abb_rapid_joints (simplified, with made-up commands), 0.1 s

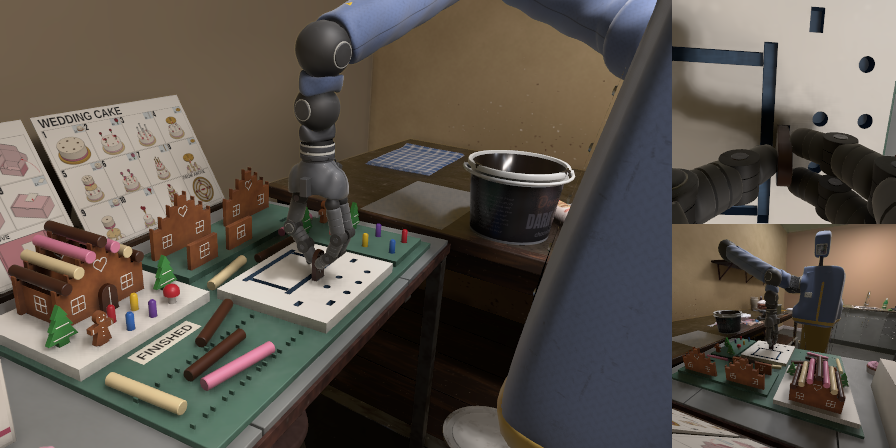R joints 112 31 -119 122 -67 9 -13, 620 -120 77, -4 0 -100, -98 -17 4, 5, tips 0 -14 176, 15 13 178, -15 13 178. Torso joints 621. Camera 13 620 503, 57 -74 -36, -78 -62 4
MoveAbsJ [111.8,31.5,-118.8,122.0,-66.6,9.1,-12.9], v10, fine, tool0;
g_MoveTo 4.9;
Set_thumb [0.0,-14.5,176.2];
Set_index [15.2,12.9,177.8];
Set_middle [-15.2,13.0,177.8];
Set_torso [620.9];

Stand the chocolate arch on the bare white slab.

MoveAbsJ [111.3,31.4,-118.9,121.8,-66.5,8.5,-12.9], v40, fine, tool0;
g_MoveTo 0.0;
Set_thumb [0.0,-6.7,173.2];
Set_index [15.2,6.7,175.3];
Set_middle [-15.2,6.8,175.3];
